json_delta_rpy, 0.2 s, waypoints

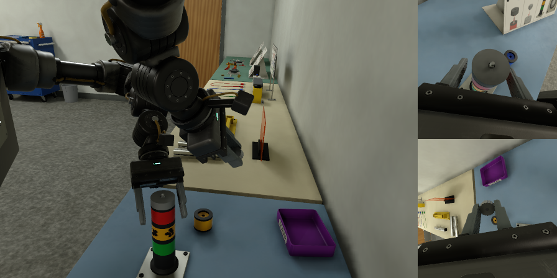R 539 -99 297, 67 23 -71, -27 -81 -52, 26. L 415 -42 146, -2 -79 -62, -100 3 0, 74. Base. Camera 312 -558 528, 33 87 -37, 94 -34 4

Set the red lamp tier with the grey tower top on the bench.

{"right": {"position": {"x": -0.1, "y": 0.2, "z": 0.1}, "grip": 0.00}, "left": {"position": {"x": 0.2, "y": 0.0, "z": 0.9}, "rotation": {"roll": 0.0, "pitch": 0.0, "yaw": 0.1}, "grip": 0.31}, "base": {"forward": 0.3, "left": 0.0, "turn_left": 0.0}}
